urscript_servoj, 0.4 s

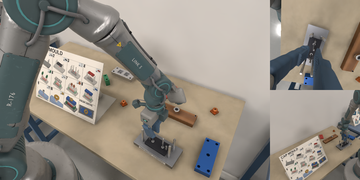R joints 15 29 120 0 31 65, 478 -116 111, 0 0 -100, 98 19 0, 17. Torso joints 246. Base. Camera 154 -426 758, 45 57 -69, 75 -66 -6
servoj([0.2531, 0.5006, 2.0901, 0.0010, 0.5481, 1.1284])
rq_move(207)
set_torso([0.246])
set_base([0.000, 0.000, 0.0000])

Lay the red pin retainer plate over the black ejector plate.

servoj([0.1646, 0.5244, 1.9370, 0.0167, 0.6678, 0.9934])
rq_move(93)
